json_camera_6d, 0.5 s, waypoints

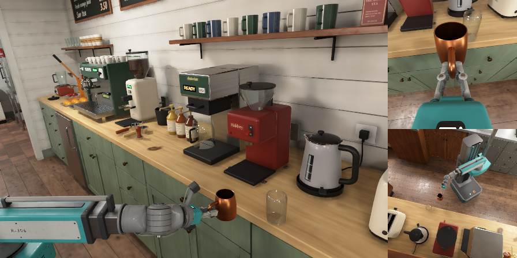R 59 265 843, 79 8 61, 58 23 -78, 10. Camera 627, -7 -94 -33
{"arm": {"position": [0.059, 0.265, 0.843], "rotation": [0.206, -0.969, -0.133, 0.576, 0.230, -0.784], "gripper": 0.010}}

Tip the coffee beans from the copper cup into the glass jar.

{"arm": {"position": [0.175, 0.267, 0.807], "rotation": [0.254, -0.939, -0.231, 0.269, 0.298, -0.916], "gripper": 0.000}}
